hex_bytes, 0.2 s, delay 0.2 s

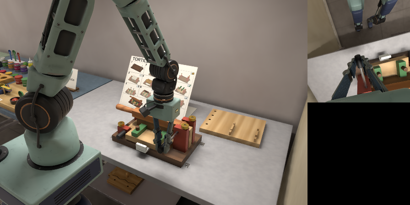R 30 525 699, 0 100 0, -85 0 52, 20. Base. Camera 1500, 0 45 89, 100 0 0

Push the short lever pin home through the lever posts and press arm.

7F280B80B800800800FFF800800800
